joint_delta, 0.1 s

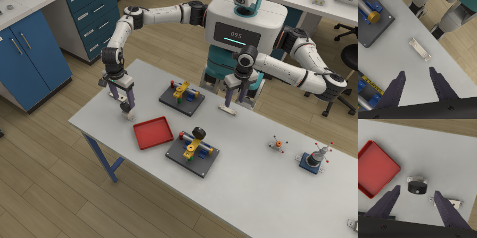R joints 101 45 -95 67 -84 96 -152, 563 -350 124, 0 0 -100, -9 -100 0, 84. L joints 97 33 -81 120 -78 98 -42, 347 100 135, 0 0 -100, -76 65 0, 60. Torso joints 335. Base. Camera 1066 189 959, -51 -26 -82, -46 89 0

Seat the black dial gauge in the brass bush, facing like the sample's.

R472502496504490469502500 L500500500501500500500500 B500500500
